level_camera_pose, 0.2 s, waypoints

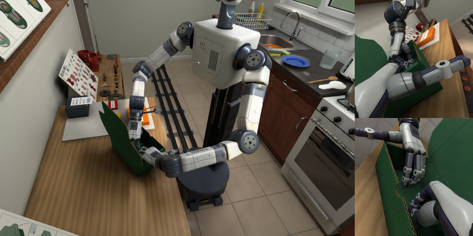R -161 788 711, -1 100 -10, -6 -10 -99, 0, tips 12 44 120, 19 47 124, 3 48 124, -12 51 122, -28 53 109. L -83 789 624, -23 94 26, 62 34 -71, 71, tips 121 -13 52, 21 -100 126, 4 -100 125, -12 -100 122, -29 -104 102. Base. Camera 1654, 3 64 77, 100 -5 0
R460697428499600490494490401000t500500500i500500500m500500500r500500500l500500500 L479697406477594526562534429071t500500500i500500500m500500500r500500500l500500500 B500500500

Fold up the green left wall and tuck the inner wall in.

R459699428499600491493491401000t503499499i502497499m501499500 L479697406477594526562534429067t503494489i500500499m500499500l501501500
